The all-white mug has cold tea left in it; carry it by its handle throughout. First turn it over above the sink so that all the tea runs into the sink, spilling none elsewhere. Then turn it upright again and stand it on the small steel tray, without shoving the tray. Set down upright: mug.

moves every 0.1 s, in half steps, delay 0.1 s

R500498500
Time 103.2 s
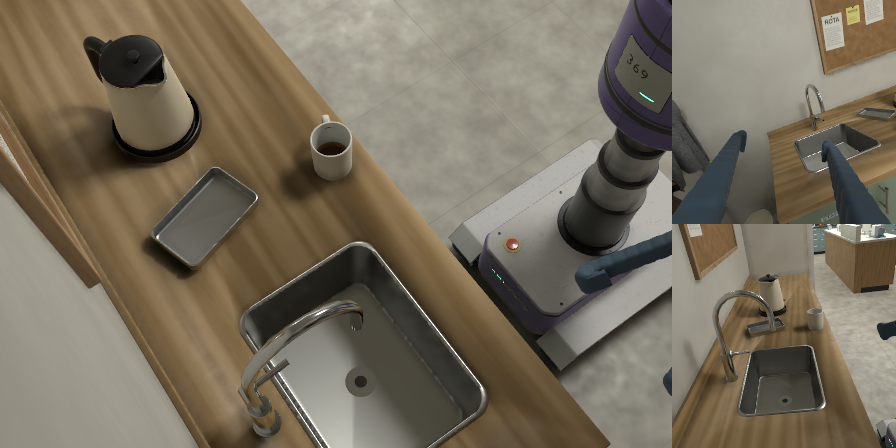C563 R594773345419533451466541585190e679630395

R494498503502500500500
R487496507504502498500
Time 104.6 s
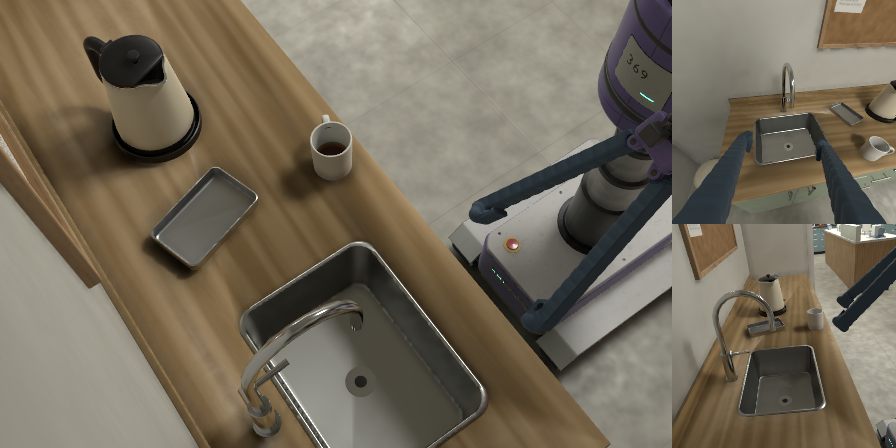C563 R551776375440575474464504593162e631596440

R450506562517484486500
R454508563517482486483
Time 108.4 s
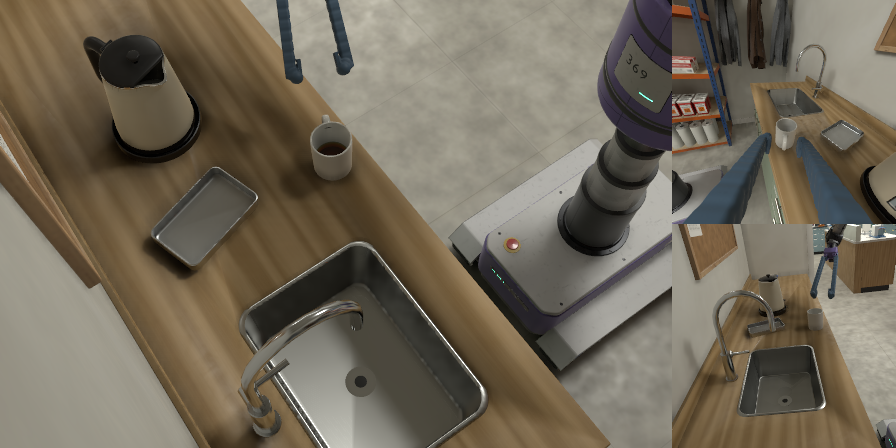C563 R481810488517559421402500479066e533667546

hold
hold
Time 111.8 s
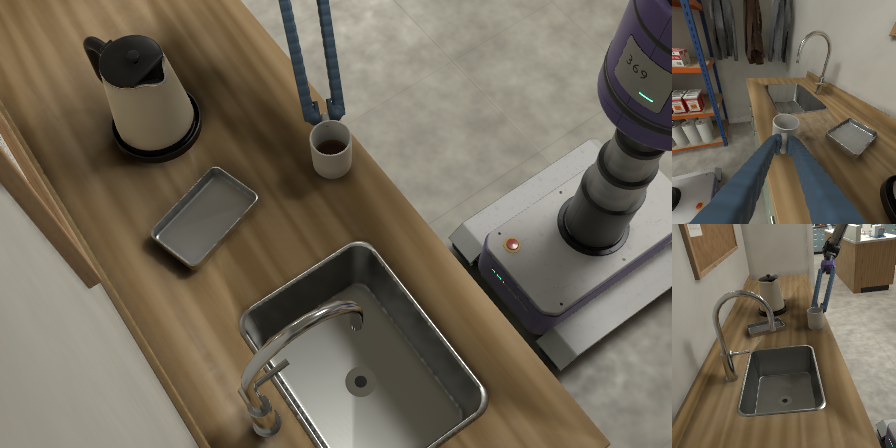C563 R483823473516560421402500480014e527674538

R508436465498502500500
R515438436
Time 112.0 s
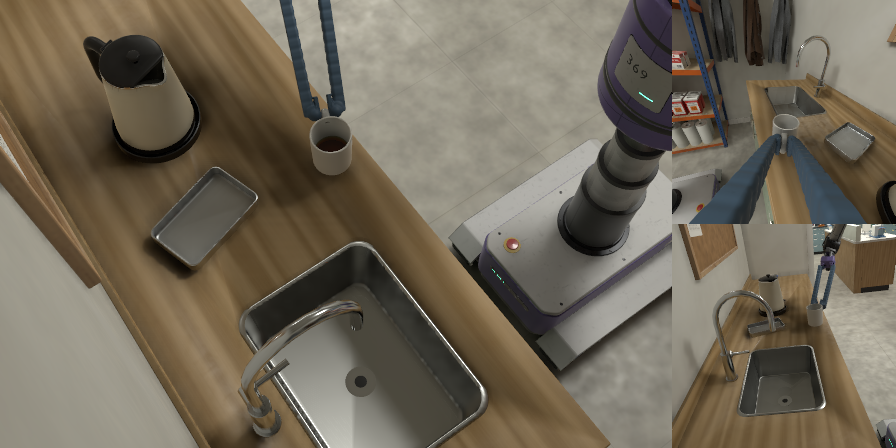C563 R484815469515560421402500481014e530665535

R521456413498502498500
R520472401496504498500
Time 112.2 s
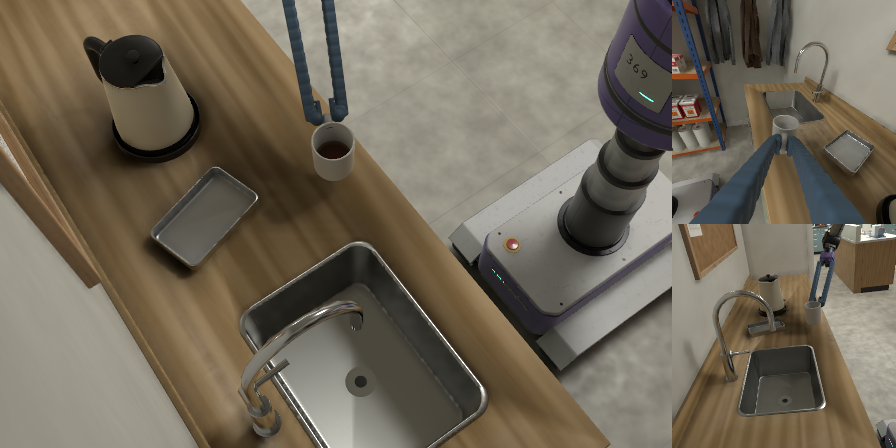C563 R486810459514560422402500482014e532658528

R519482395496504498500
R521488395496504498500
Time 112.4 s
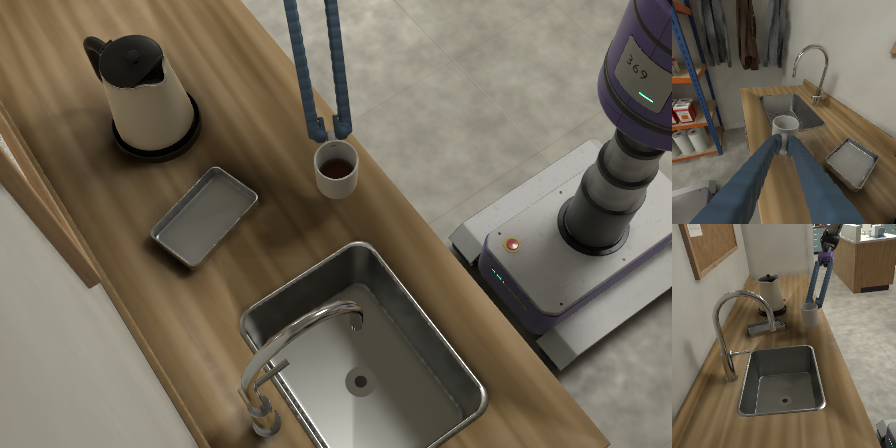C563 R488809448513560421401500484014e532655521

R523492395498504498500
R523496395498504500500
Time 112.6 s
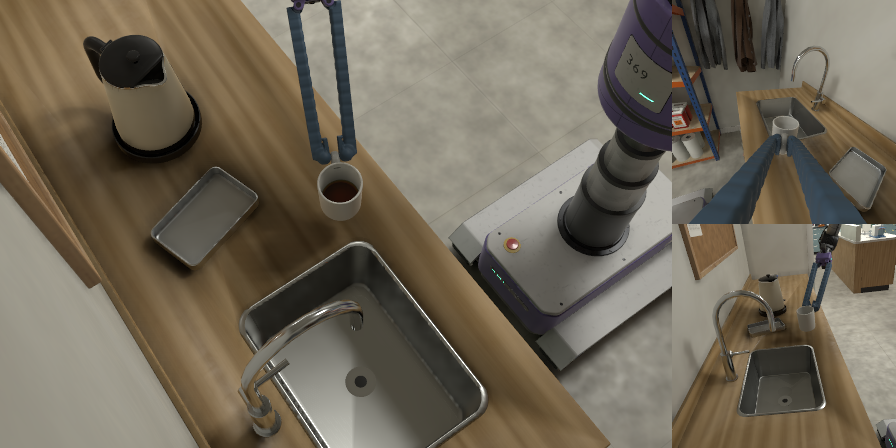C563 R490809436512560421401500485014e533652514

R521496395498504500500
R521498395496504498500
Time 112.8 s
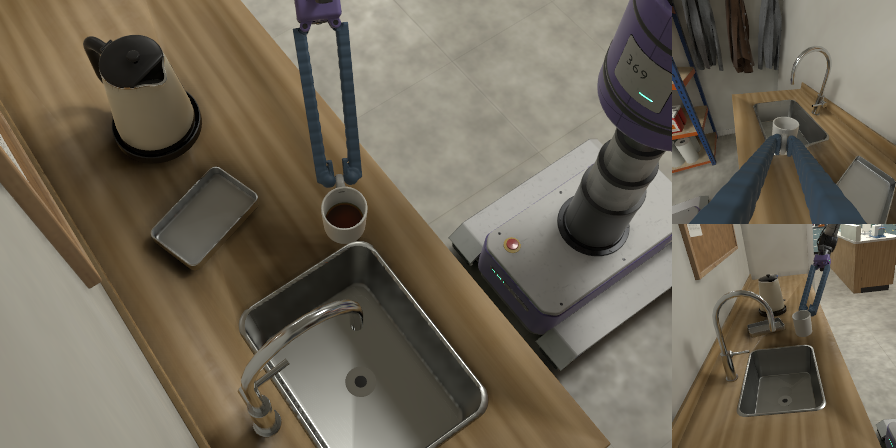C563 R492809424510560421401500487014e533650505

R519500399496504500500
R516502408498504500500
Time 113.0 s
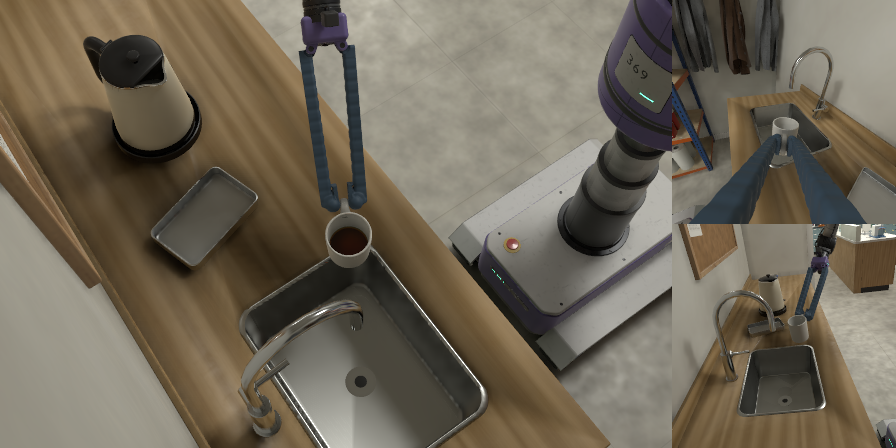C563 R494809412509560420401500489014e534649498

R516502424498504500500
R514502440
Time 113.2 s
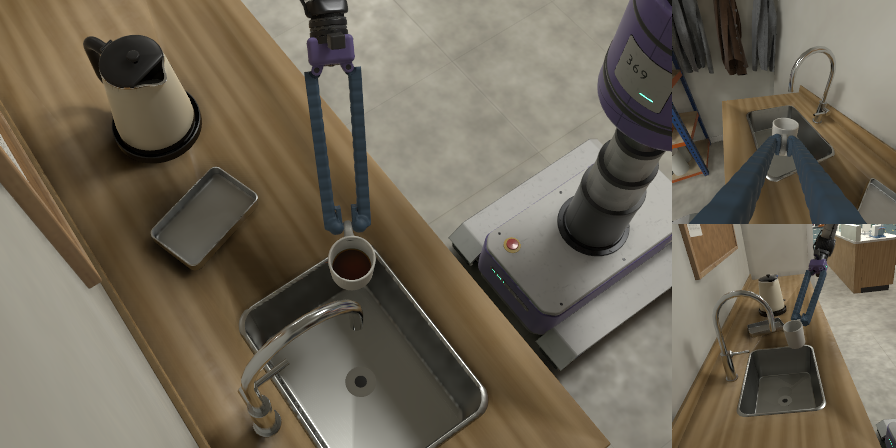C563 R496810403508560420400500490014e534649491

R508498461496502500500
R506496477
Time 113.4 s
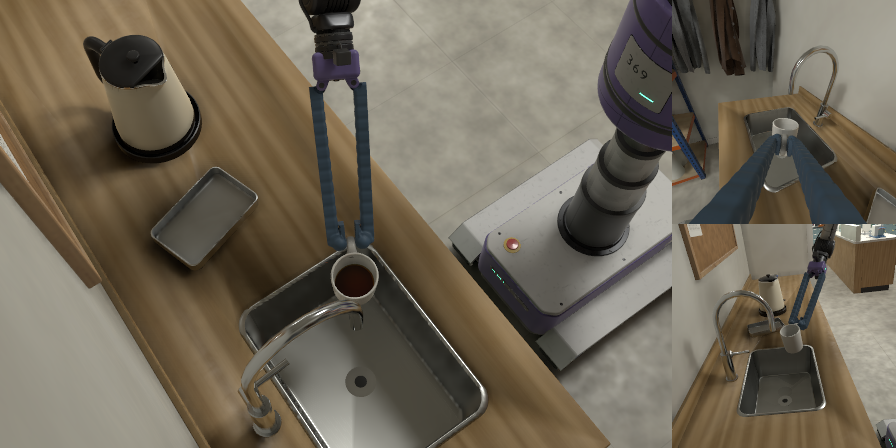C563 R497811398507560420400500491013e535649487

hold
R502496500
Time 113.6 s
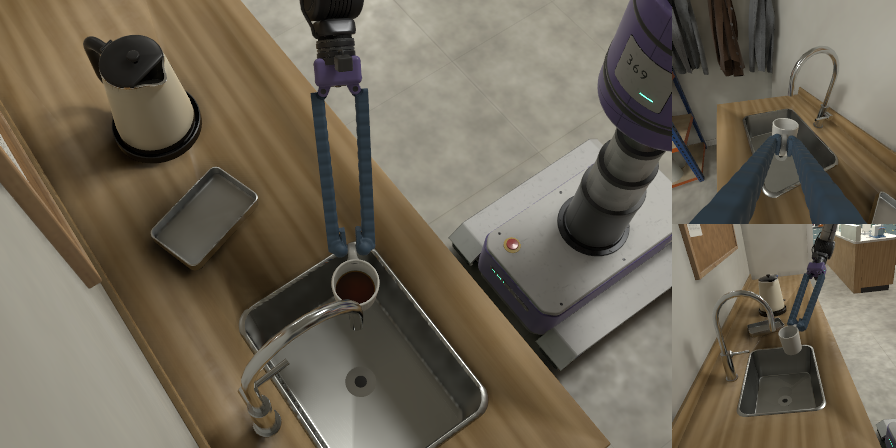C563 R497811397507559420400500491013e535649486

hold
hold
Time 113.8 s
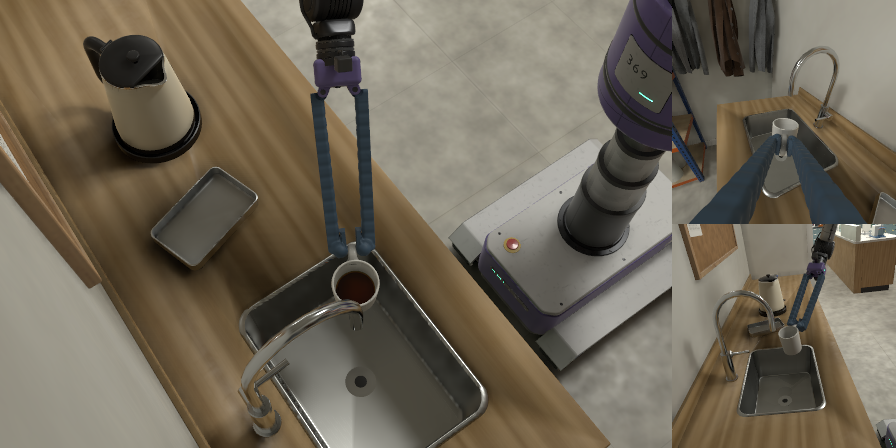C563 R497811397507559420400500491013e534649486

hold
hold
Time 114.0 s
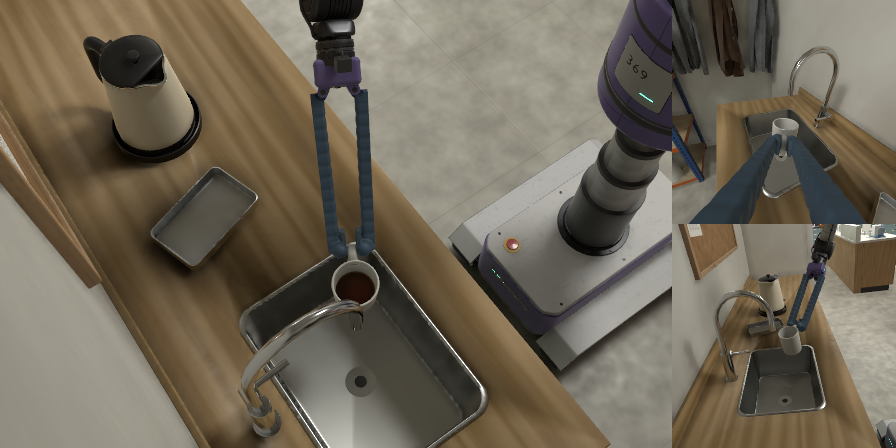C563 R497811397507559420400500491013e534649486

R502494504
R504494504
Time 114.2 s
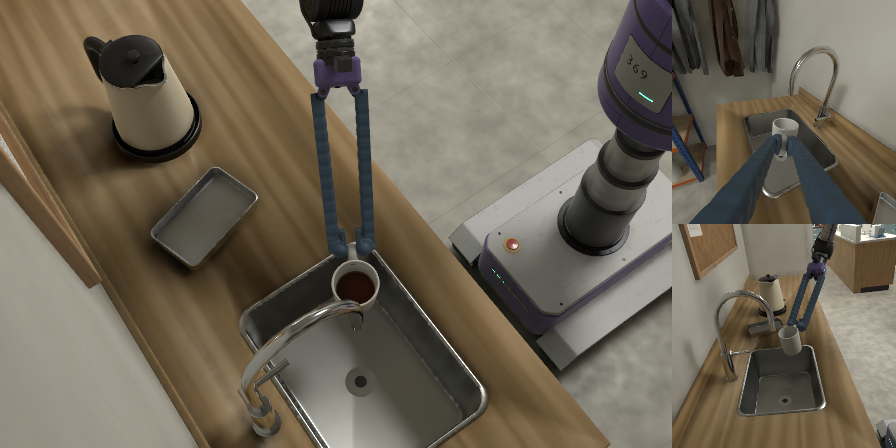C563 R497811397507559420400500491013e534649487

hold
R502494502
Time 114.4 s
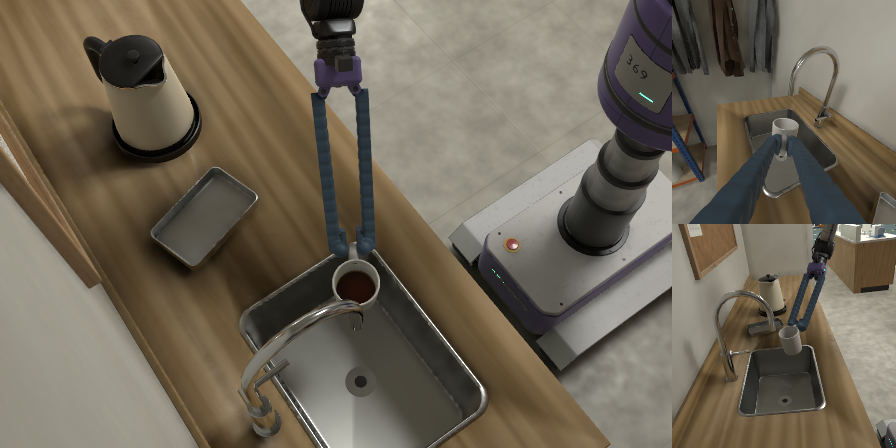C563 R497811397507559420400500491013e535649487

hold
hold
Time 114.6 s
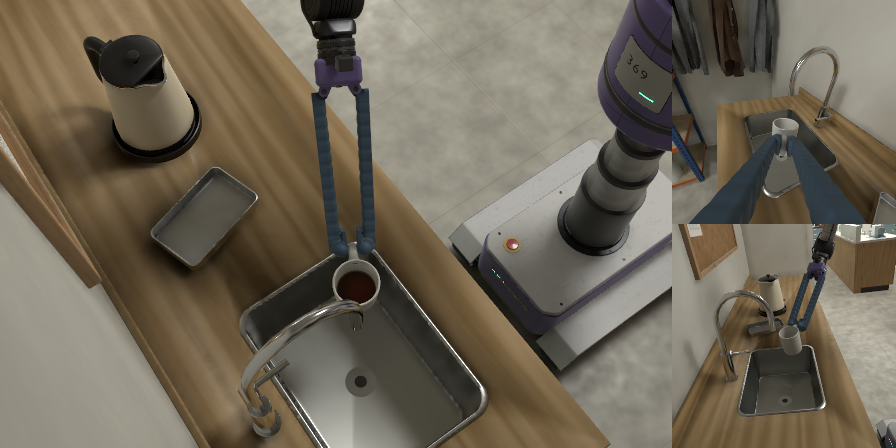C563 R497811397507559420400500491013e535649487

R502494502500502496500
R504492502501504494500
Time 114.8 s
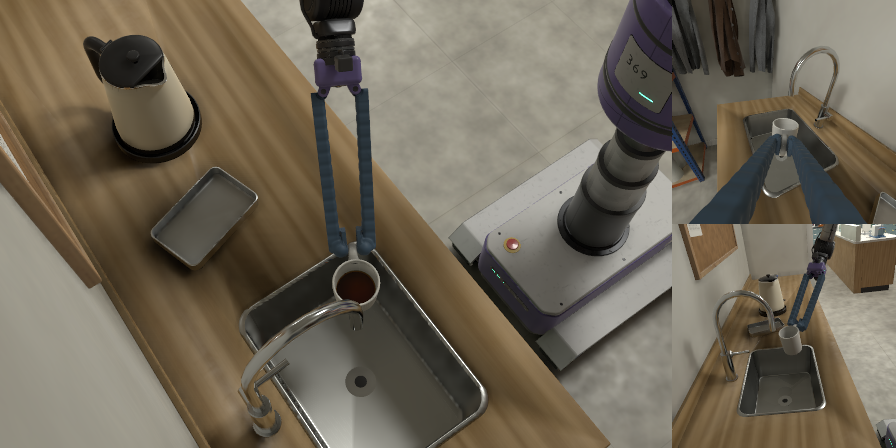C563 R497811397507559420400501492013e535649487

R506490503505506489500
R508490503506508483500
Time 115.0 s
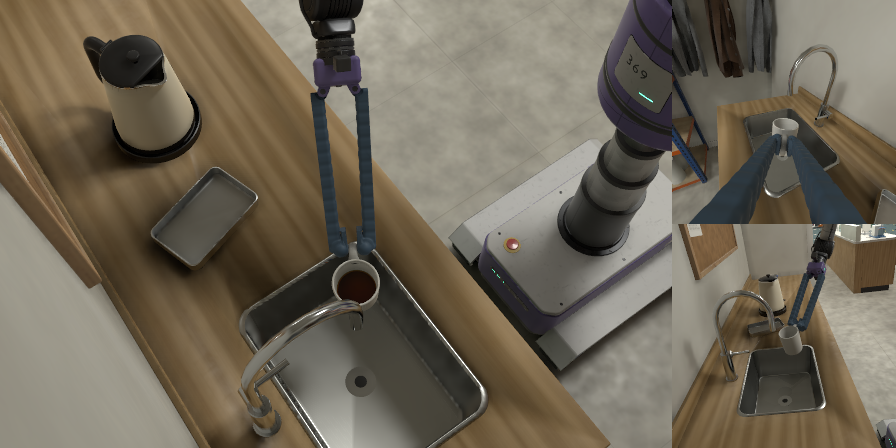C563 R497811397508560421400504493013e535649486

R510488503510510479500
R510488503513514474500
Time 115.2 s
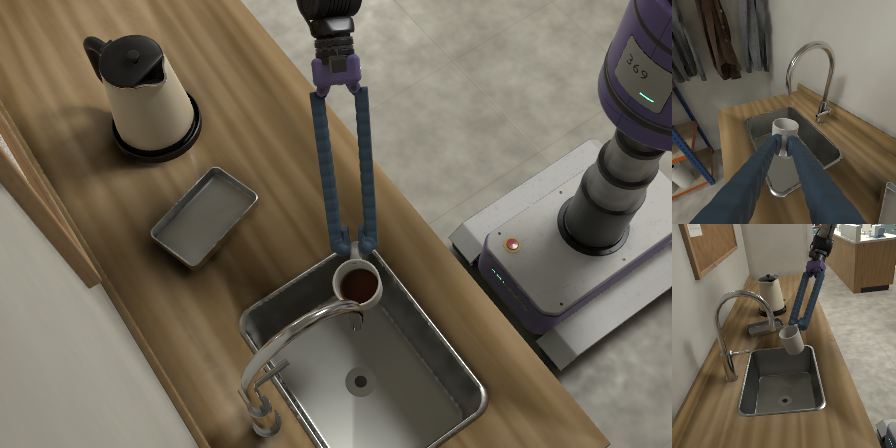C563 R498810397510563423401514498013e537646485

R514488502515516472500
R514488501515516472500
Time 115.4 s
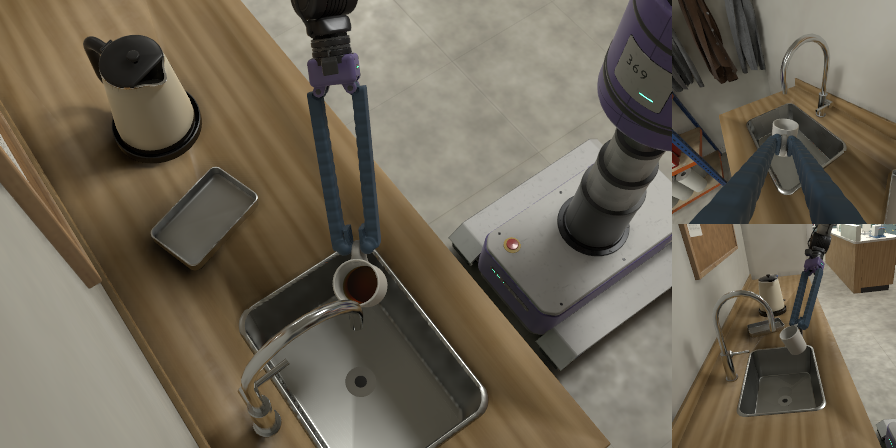C563 R500809397513567427403524505014e539643483

R512488501515516472500
R512490501515518472500
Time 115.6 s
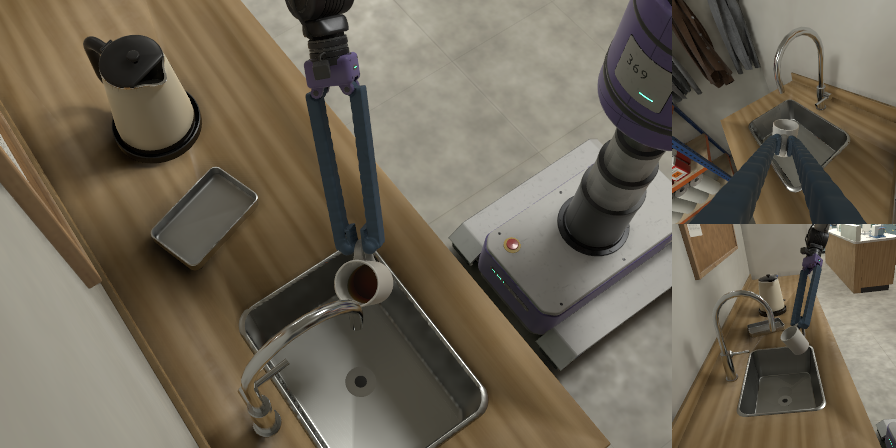C563 R501808397515569430406532511013e540642481

R512492501515518474500
R512492501516520476500
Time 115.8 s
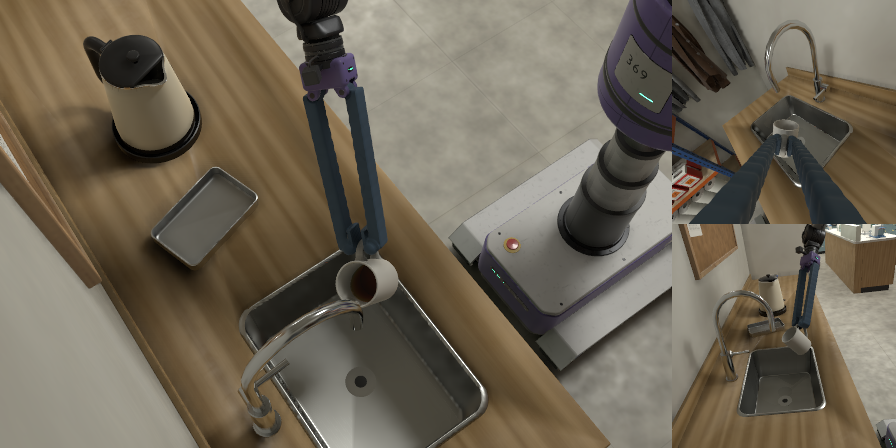C563 R502808397518572433411541520013e541641479

R510492497516520476500
R512492497518520476500
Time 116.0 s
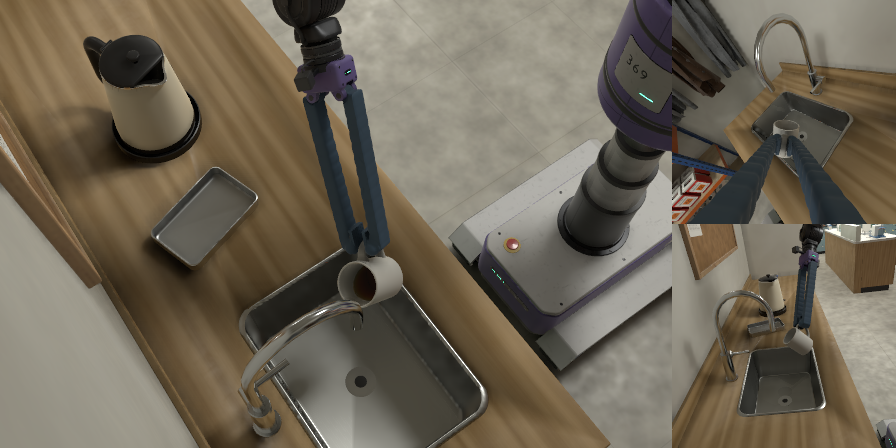C563 R503808397521575437418549531013e543639476

R512494495518522476500
R510494495516524478500
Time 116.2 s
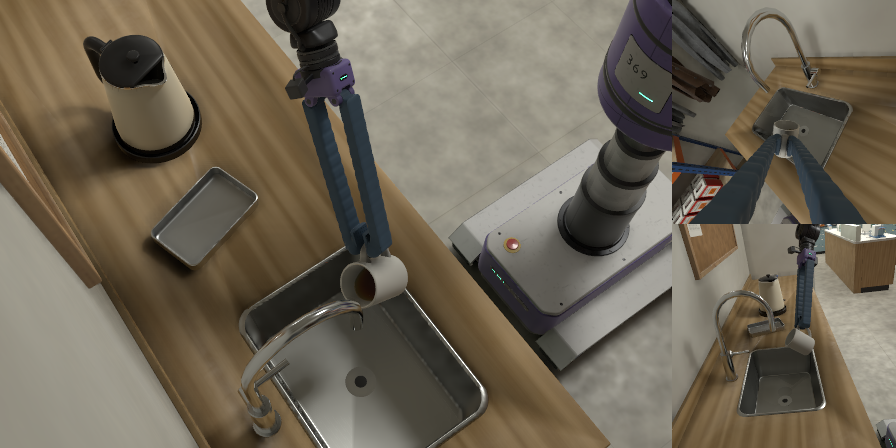C563 R504808396523578441426553542013e544639473

R512496495516524478500
R510496495516524478500
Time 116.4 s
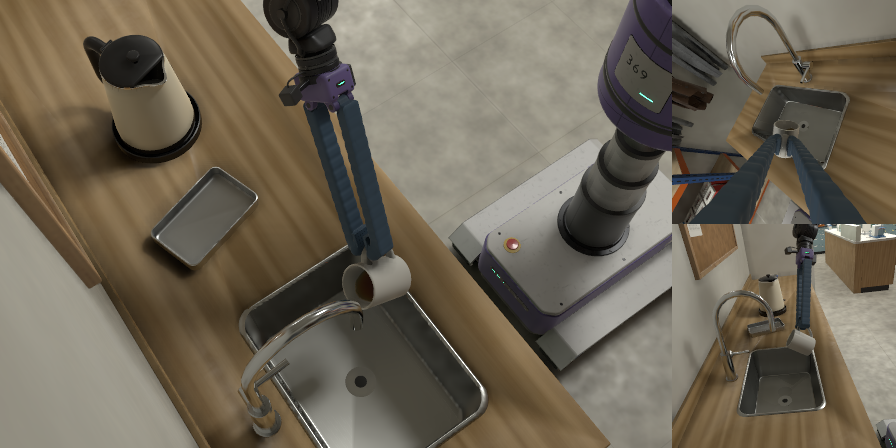C563 R505808395524580444435556552013e545638471

R509496491516524478500
R509496491514526478500
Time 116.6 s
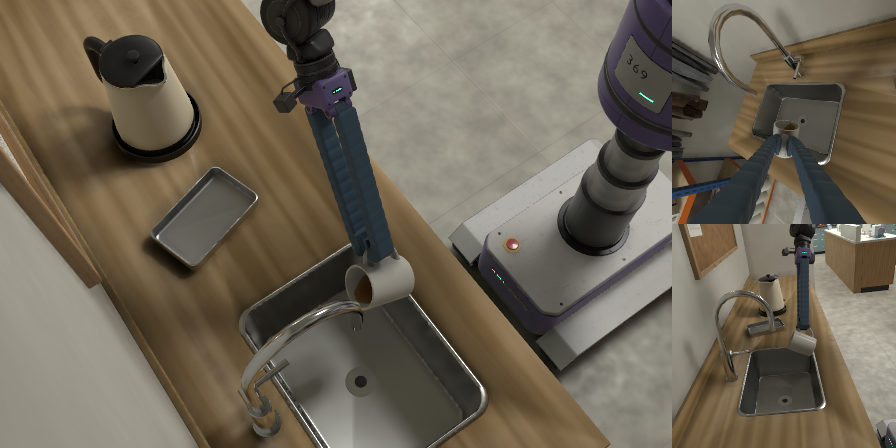C563 R506808394526581447443557559013e545638470

R507496491512528481500
R507496491512528481500
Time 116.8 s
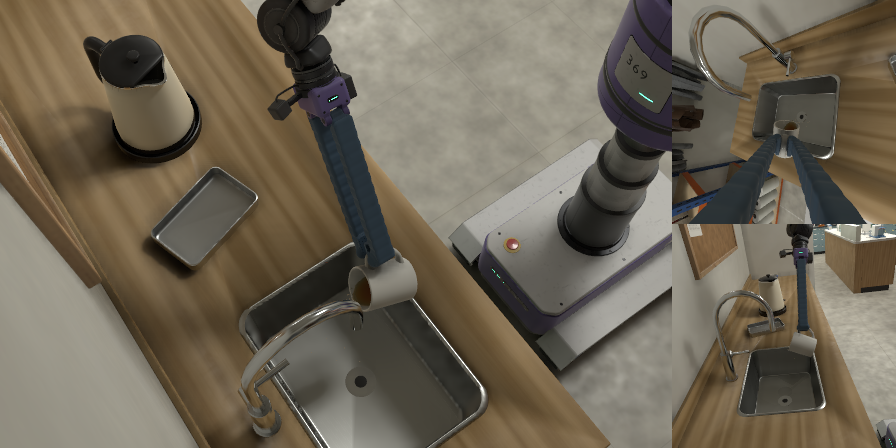C563 R507808393527582449457558569013e546639467

R505494489512526479500
R505494487510526477500
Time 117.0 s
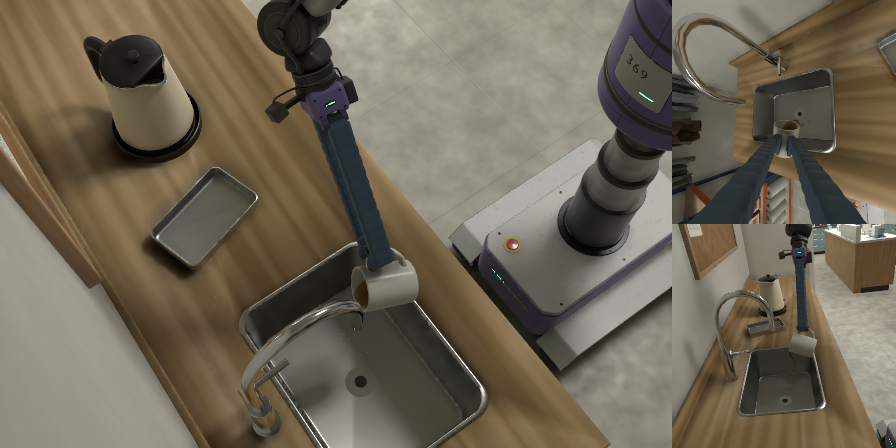C563 R507808392529582450469557576013e545640466

R503494490508528477500
R501492492506530477500
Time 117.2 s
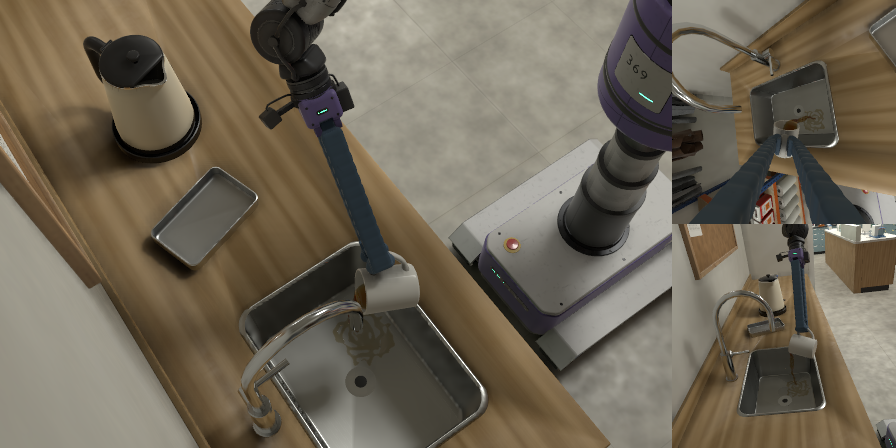C563 R507808390531581450482556581013e544641465

R501492492504528477500
R499494492503526476500
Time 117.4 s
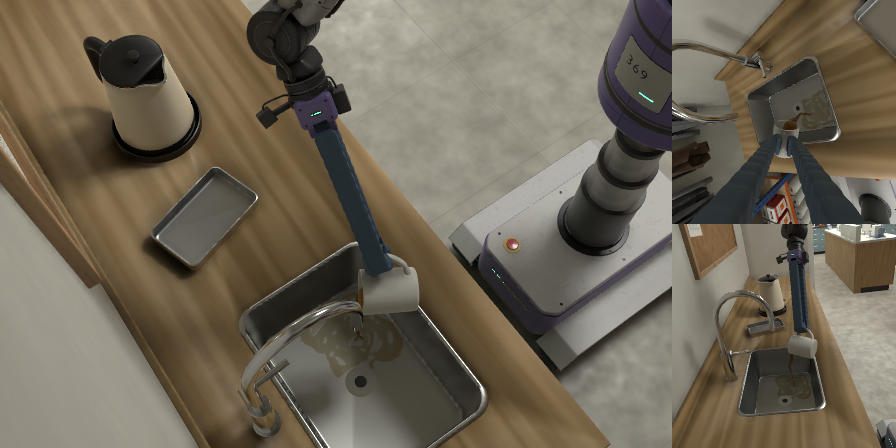C563 R507808389532579448496556583013e543643465

R497496492501526474500
R495494494499526474500
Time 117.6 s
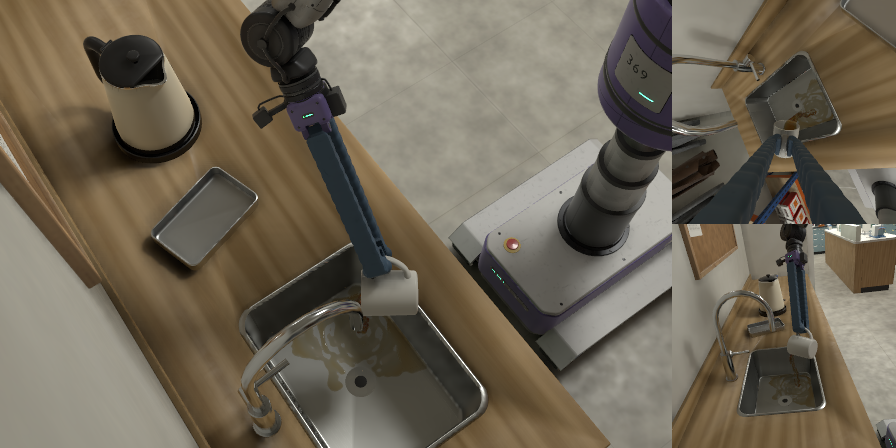C563 R507808388535576446510554583013e540647466

R496496496497526474500
R492496497497524474500
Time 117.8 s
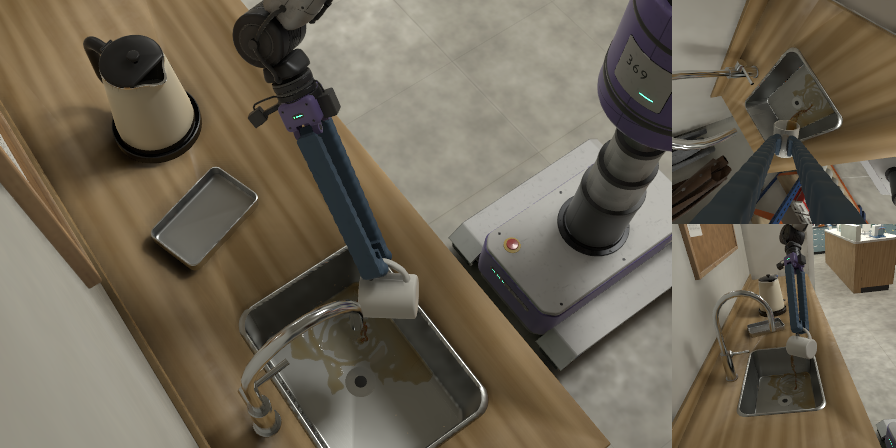C563 R506808387537572442524553581013e538650468

R492498499497522472500
R490498499495522470500
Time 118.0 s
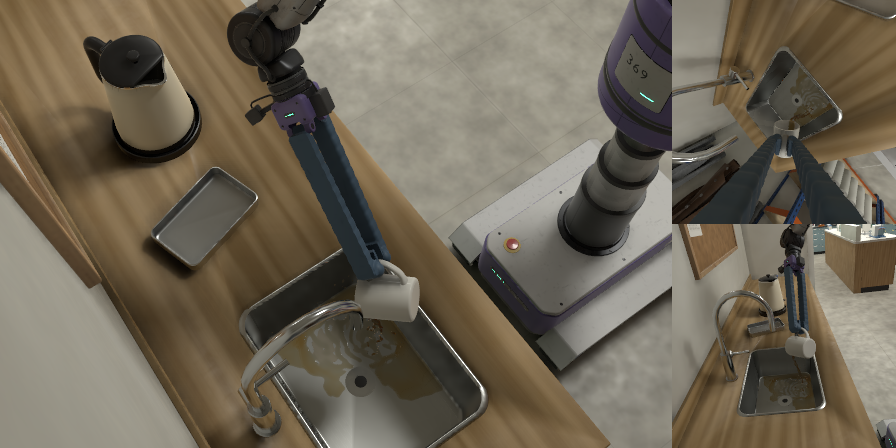C563 R505808387539569439533551579013e536653469

R490498501491520471500
R490496503491520471500
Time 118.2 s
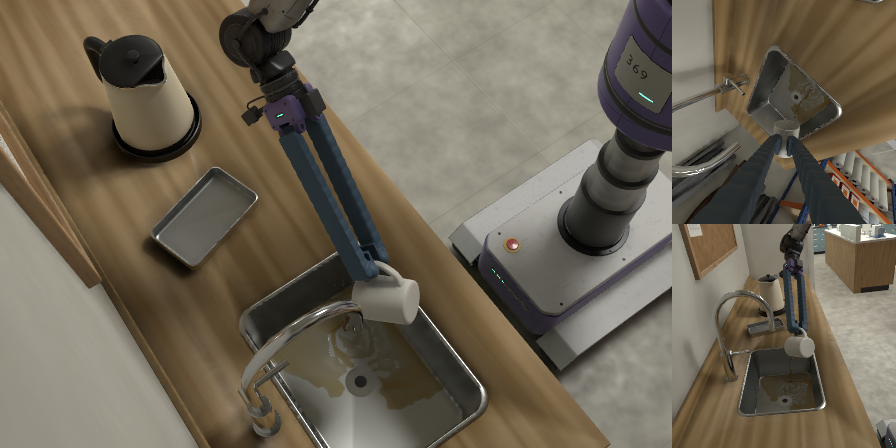C563 R504808387542561433548548574013e530662473

R488498503491520469500
R490500503491518469500
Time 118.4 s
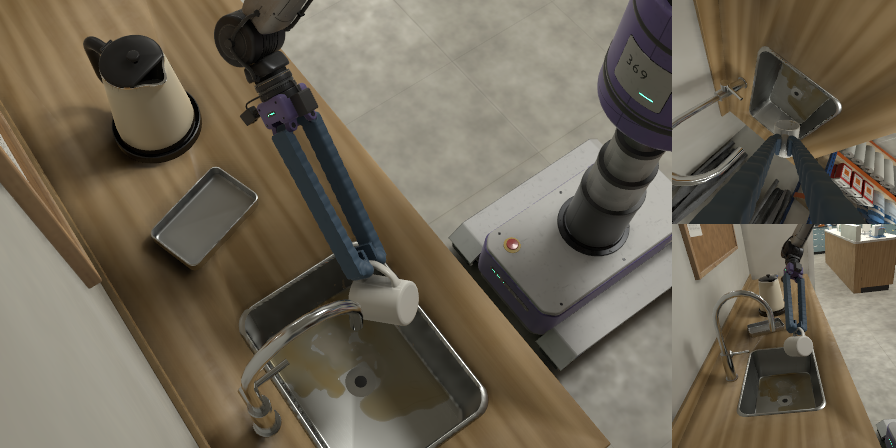C563 R503808387544554428559543569013e526669476

R487500505489516469500
R487500505489516469500
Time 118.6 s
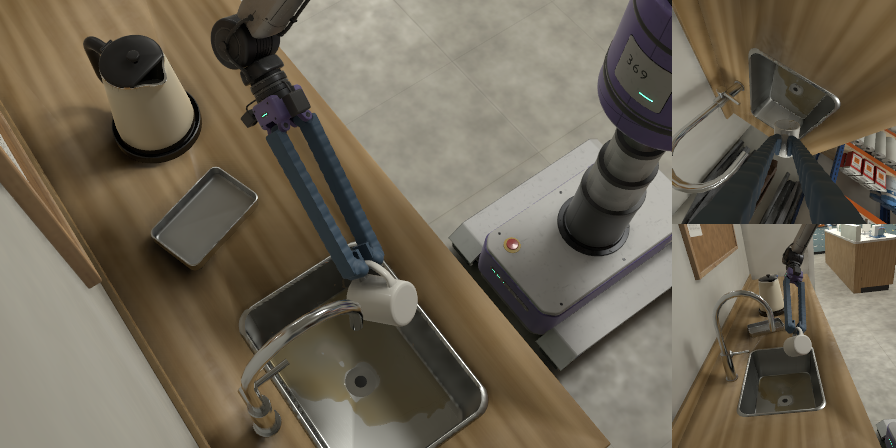C563 R501809388546546424567538563014e522678479

R489500507489514469500
R489500507489514469500
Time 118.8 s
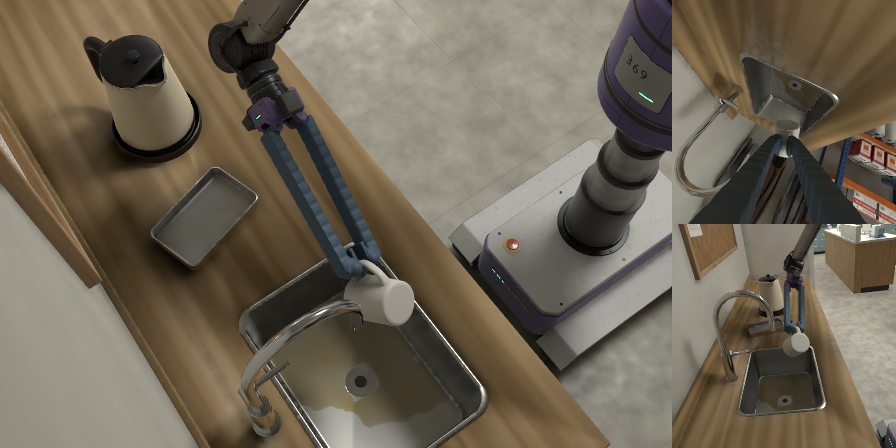C563 R500809388546539421573533559014e521682481

R490500505489512473500
R492500505490508479500
